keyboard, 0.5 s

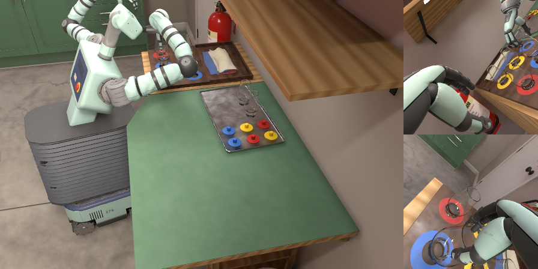R -206 807 1635, 0 100 0, 3 0 100, 40, tips 13 12 105, 18 64 106, 3 66 106. L -394 721 1889, 41 91 -9, -88 42 20, 52, tips 13 -7 105, 18 -71 106, 4 -72 106. Base. Camera 943, 0 65 76, 100 0 0

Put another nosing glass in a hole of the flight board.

R> a1 f21 x15
